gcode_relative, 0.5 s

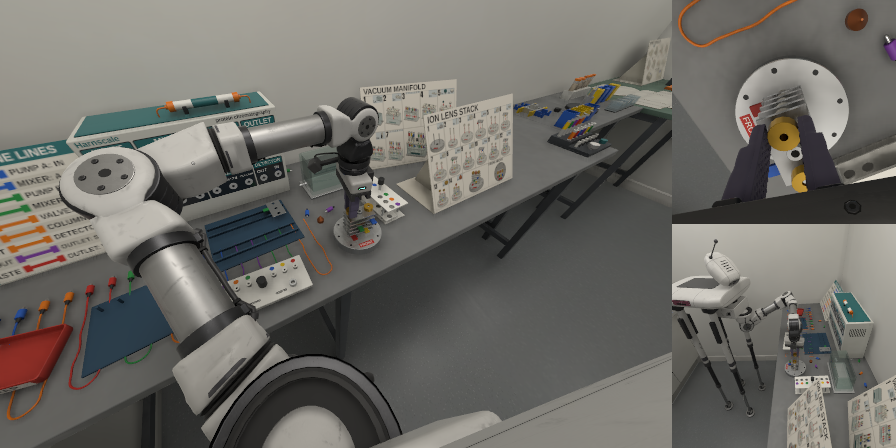R 655 -172 118, 0 0 -100, 100 3 0, 24. Base. Camera 248 -21 505, 67 -18 -71, -26 -96 0

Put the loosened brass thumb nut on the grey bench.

G91 G1 X0.0 Y-1.0 Z19.2 A0.0 B0.0 C-0.4 S0.0
